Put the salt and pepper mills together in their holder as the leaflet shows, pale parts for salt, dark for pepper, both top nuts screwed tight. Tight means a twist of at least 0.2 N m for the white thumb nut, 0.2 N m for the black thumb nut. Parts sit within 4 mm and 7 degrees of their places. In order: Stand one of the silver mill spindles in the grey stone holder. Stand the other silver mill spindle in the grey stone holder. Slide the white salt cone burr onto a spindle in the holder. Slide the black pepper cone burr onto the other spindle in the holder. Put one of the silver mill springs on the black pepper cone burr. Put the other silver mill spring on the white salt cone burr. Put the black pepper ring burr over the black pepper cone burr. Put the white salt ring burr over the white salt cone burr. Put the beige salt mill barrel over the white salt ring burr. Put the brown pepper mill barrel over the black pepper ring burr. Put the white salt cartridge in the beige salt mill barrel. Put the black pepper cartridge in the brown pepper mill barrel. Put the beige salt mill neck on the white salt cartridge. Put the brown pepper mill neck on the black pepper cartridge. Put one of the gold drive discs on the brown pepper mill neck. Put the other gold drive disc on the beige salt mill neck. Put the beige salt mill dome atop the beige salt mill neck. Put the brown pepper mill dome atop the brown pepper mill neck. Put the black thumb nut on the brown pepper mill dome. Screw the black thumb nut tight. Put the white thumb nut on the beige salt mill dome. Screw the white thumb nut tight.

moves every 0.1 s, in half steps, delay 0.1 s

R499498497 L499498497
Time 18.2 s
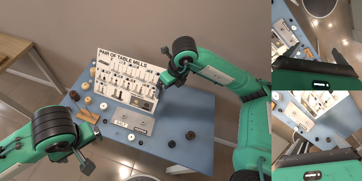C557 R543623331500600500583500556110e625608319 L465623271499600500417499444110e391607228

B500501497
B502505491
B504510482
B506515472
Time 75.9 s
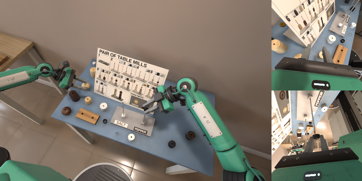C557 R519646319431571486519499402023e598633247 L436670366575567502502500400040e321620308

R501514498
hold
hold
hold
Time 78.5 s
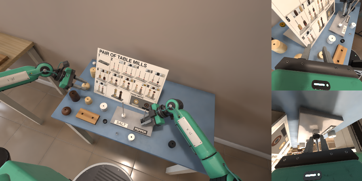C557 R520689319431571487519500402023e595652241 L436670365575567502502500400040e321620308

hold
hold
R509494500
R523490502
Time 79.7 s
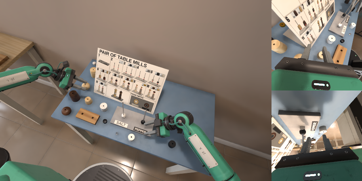C557 R522681305428569503497501400040e604649223 L436670365575567502502500400040e321620308

R429510488500516509500
R445510500501510507500
R448510503501508503500e488512521
R429512503501512503500e483514534
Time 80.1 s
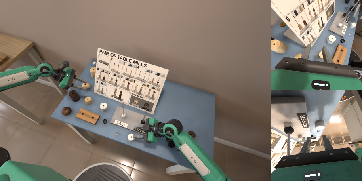C557 R508683303425566511486500401040e603653221 L436670365575567502502500400040e321620308

R408510505500516500500
R399506505498520495500
R413498507498520490500
R439496504498518490500
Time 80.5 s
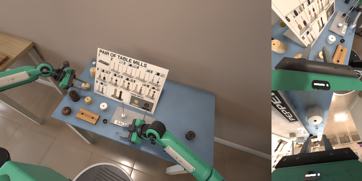C557 R489685304429567519474500403040e599656231 L436670365574567502502500400040e321620308

R467494501499512493500
hold
hold
hold
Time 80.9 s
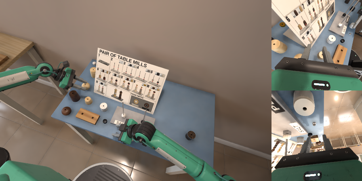C557 R483685305433571523467500406040e594657239 L436670365575567502502500400040e321620308

R501510498
R501522498
R500540500
R500552500
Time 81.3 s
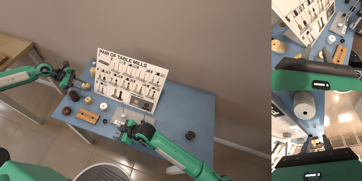C557 R483688305433571523467500406040e594658238 L436670365575567502502500400040e321620308

R500548500
R501532498
R501514498
hold
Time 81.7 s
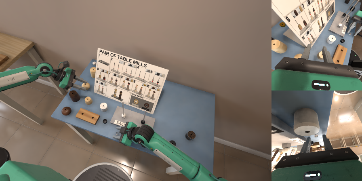C557 R483697305433571523467500405040e593662236 L436670365575567502502500400040e321620308

hold
R501498498500500500460
hold
hold
hold
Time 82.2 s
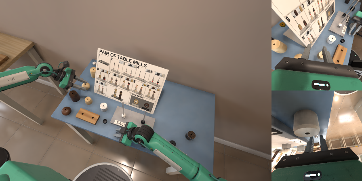C557 R483697305433571523467500406012e593662236 L436670365575567502502500400040e321620308

hold
hold
R501482498
R505462498
R518436499
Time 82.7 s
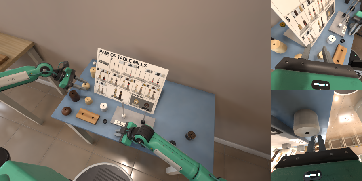C557 R483696305433571523467500406012e593662236 L436670365575567502502500400040e321620308

R532416501
R547404503
R557404506e533438490
R561406505
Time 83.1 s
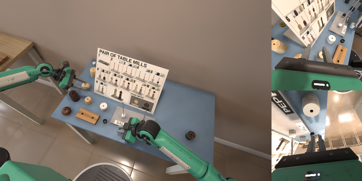C557 R489680306433571523467500406012e597654236 L436670365575567502502500400040e321620308

R564406504
R567412506
R571414508
R574420507
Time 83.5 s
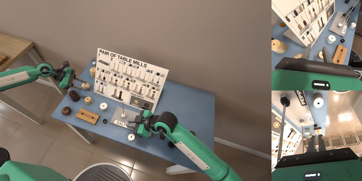C557 R502661308433571523467500406012e604642232 L436670365575567502502500400040e321620308

R572426506
R557444506
R538464504
R519482502
